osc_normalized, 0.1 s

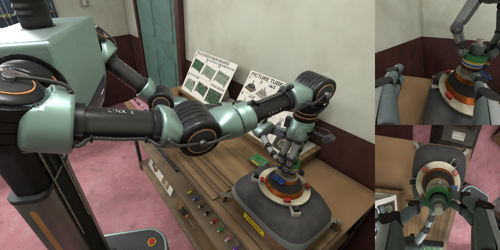R 673 -102 290, 0 0 -100, -82 -57 0, 46, tips 0 -31 145, 12 32 147, -12 32 147. L 719 -11 252, 50 -84 -21, -86 -51 0, 126, tips 0 75 145, 12 -74 147, -12 -74 147. Base. Camera 308 -549 760, 9 82 -56, 99 -14 -4

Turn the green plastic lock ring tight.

[0.000, 0.000, 0.000, 0.000, 0.000, 0.000, 0.20, 0.000, -0.010, 0.001, 0.000, 0.009, 0.002, 0.000, 0.009, 0.002, 0.000, 0.000, 0.000, 0.000, 0.000, 0.000, -1.00, 0.000, 0.000, 0.000, 0.000, 0.000, 0.000, 0.000, 0.000, 0.000, 0.000, 0.000, 0.000]
